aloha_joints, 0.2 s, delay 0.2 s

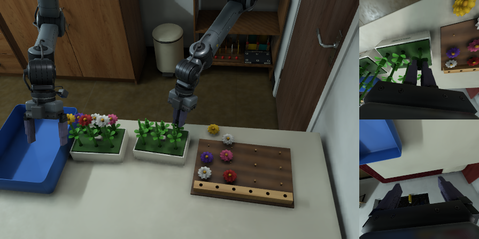R joints -13 19 -13 121 -8 -71 29, 450 -219 1041, 57 0 -82, 0 100 0, 94. L joints -38 22 -22 119 -2 -56 5, 228 154 900, 31 -16 -94, 46 89 0, 15. Torso joints 639. Base. Camera 964 294 1787, -64 -12 -76, -12 99 -5
[-0.658, 0.379, -0.388, 2.079, -0.033, -0.983, 0.095, 0.16, -0.228, 0.326, -0.221, 2.120, -0.136, -1.236, 0.513, 1.00, 0.639, 0.000, 0.000, 0.000]

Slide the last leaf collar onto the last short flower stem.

[-0.634, 0.368, -0.401, 2.000, -0.023, -0.929, 0.086, 0.11, -0.228, 0.326, -0.222, 2.120, -0.136, -1.236, 0.513, 1.00, 0.639, 0.000, 0.000, 0.000]
